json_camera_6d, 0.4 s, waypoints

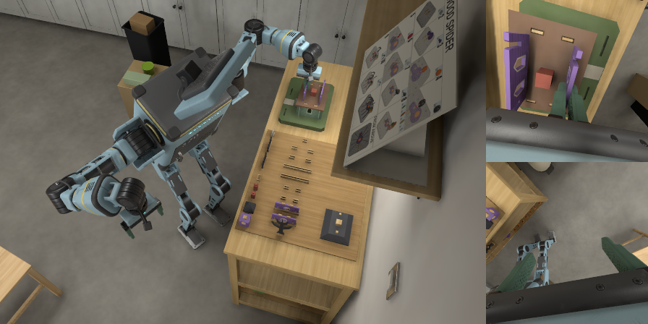R -326 206 1370, 2 56 83, -72 59 -37, 110. L 315 -376 2019, 1 55 83, -96 -23 17, 6. Base. Camera 1634, -1 -56 -83
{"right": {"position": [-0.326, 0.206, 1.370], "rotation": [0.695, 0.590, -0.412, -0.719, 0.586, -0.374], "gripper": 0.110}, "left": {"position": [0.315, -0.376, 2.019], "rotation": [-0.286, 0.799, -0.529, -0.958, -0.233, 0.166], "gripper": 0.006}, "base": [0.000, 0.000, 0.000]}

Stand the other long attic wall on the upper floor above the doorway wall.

{"right": {"position": [-0.326, 0.206, 1.370], "rotation": [0.694, 0.593, -0.408, -0.720, 0.580, -0.382], "gripper": 0.110}, "left": {"position": [0.315, -0.372, 2.025], "rotation": [-0.285, 0.799, -0.530, -0.959, -0.233, 0.164], "gripper": 0.000}, "base": [0.000, 0.000, 0.000]}
